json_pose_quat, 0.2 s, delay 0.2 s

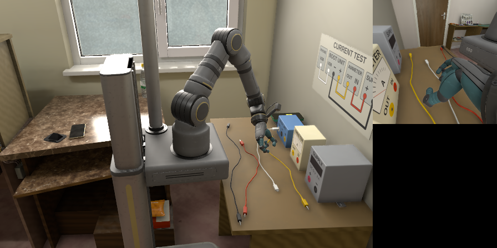R 372 25 60, 47 -48 -74, -72 -70 -1, 27, tips 13 12 91, 13 67 92, 5 37 62. Base. Camera -45 -901 693, 9 88 -47, 99 -11 -3
{"arm": {"position": [0.372, 0.025, 0.060], "rotation": [0.137, 0.859, -0.366, 0.330], "gripper": 0.027, "thumb": [0.013, 0.012, 0.091], "index": [0.013, 0.067, 0.092], "middle": [0.005, 0.037, 0.062]}, "base": [0.000, 0.000, 0.000]}

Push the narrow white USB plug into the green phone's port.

{"arm": {"position": [0.344, -0.072, 0.042], "rotation": [0.194, 0.783, -0.509, 0.300], "gripper": 0.028, "index": [0.013, 0.067, 0.091]}}
